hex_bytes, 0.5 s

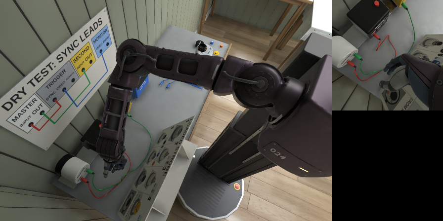R -181 715 131, -32 71 -63, 31 70 64, 24, tips 13 21 104, 20 58 105, 5 57 105, -9 33 55, -18 32 50. Base. Camera 1644, 4 87 49, 100 -5 0

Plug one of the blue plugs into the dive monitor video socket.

8018077F2800800800B3C8008008008008008008008008008008008008008008004417D5800
